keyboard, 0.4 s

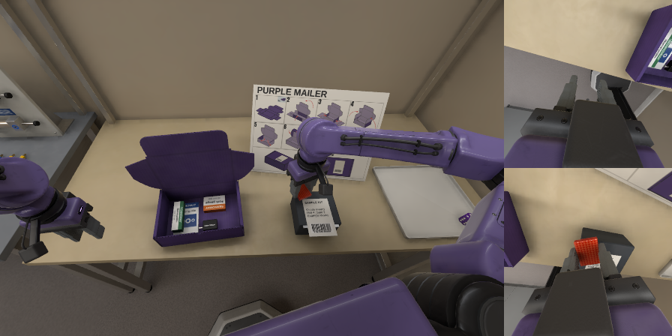R 144 534 338, 1 100 0, 92 -1 40, 39. L -392 501 194, 0 100 1, 99 0 14, 40. Base. Head -16 52. Camera 644, 0 79 62, 100 0 0

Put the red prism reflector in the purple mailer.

R> a91 s10 e11 x10
